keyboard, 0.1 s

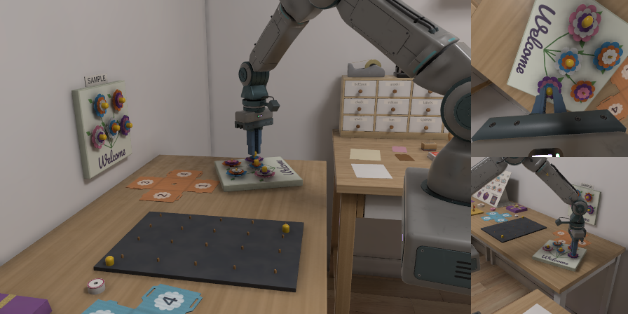R 48 317 1141, -1 100 1, -76 0 -65, 13. Base. Camera 1175, -1 28 96, 100 2 0

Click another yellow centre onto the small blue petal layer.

> f1 x13
